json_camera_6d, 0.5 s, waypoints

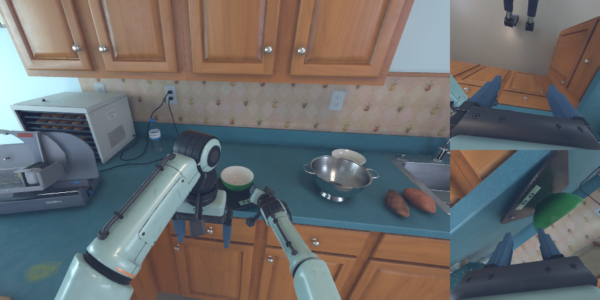R 139 171 833, -3 -7 100, -87 -48 -6, 51. L -48 197 467, 0 87 49, -99 -7 12, 94. Camera 633, 0 -87 -49
{"right": {"position": [0.139, 0.171, 0.833], "rotation": [-0.485, 0.873, 0.052, -0.874, -0.482, -0.061], "gripper": 0.051}, "left": {"position": [-0.048, 0.197, 0.467], "rotation": [-0.135, 0.483, -0.865, -0.991, -0.066, 0.118], "gripper": 0.094}}

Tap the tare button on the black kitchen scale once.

{"right": {"position": [0.143, 0.161, 0.754], "rotation": [-0.485, 0.873, 0.046, -0.874, -0.482, -0.059], "gripper": 0.094}, "left": {"position": [-0.048, 0.197, 0.467], "rotation": [-0.135, 0.483, -0.865, -0.991, -0.066, 0.118], "gripper": 0.094}}
